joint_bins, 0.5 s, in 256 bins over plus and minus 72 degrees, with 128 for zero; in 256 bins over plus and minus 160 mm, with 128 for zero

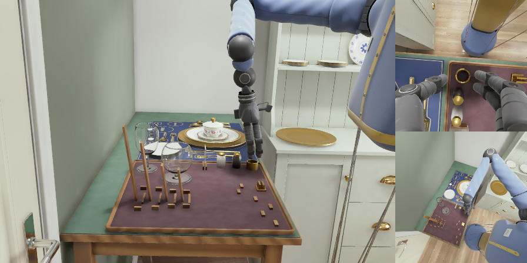R joints 98 36 -118 133 -71 -1 83, 470 -161 80, -17 -4 -98, -19 98 -1, 57, tips 0 -41 176, 15 39 178, -15 39 178. Torso joints 894. Base. Camera 474 1110 510, 15 -95 -28, -99 -16 3

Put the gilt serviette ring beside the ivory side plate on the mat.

126 126 128 127 128 127 129 97 128 128 128 128 128 128 128 128 128 128 128 128 128
